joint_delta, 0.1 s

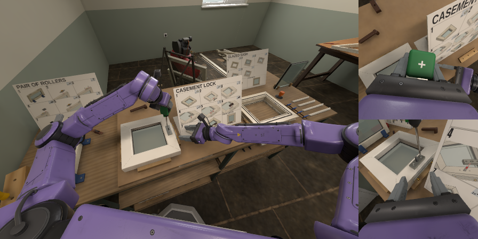R joints 108 36 50 113 43 0 50, 486 32 973, 27 81 -53, 95 -31 0, 59. L joints 73 46 123 118 24 112 12, 542 136 1110, 55 -12 -82, -22 -97 0, 46. Torso joints 783. Base. Head 8 49. Camera 128 11 1496, 65 9 -76, 14 -99 0

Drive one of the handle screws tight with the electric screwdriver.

R500500500500500501500500 L492503498505497493506490 E501500
